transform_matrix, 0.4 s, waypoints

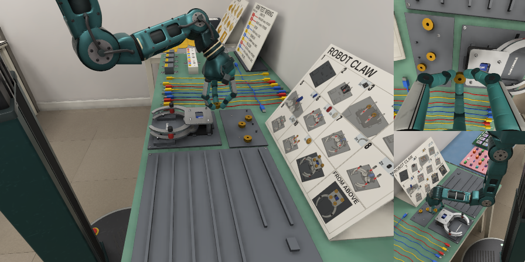R 421 -64 84, 0 -1 -100, -59 81 -1, 19, tips 0 -17 152, 16 9 152, -16 9 152. Base. Camera 17 -581 446, 43 69 -58, 84 -54 -2
matrix: -0.809 -0.587 0.004 0.421 -0.587 0.809 -0.005 -0.064 0.000 -0.006 -1.000 0.084; gripper: 0.019; thumb: 0.000 -0.017 0.152; index: 0.016 0.009 0.152; middle: -0.016 0.009 0.152
base: 0.000 0.000 0.000

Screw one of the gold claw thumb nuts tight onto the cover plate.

matrix: -0.571 -0.821 0.004 0.392 -0.821 0.571 0.002 -0.038 -0.004 -0.003 -1.000 0.084; gripper: 0.004; thumb: 0.000 -0.008 0.147; index: 0.004 0.002 0.145; middle: -0.003 0.002 0.145
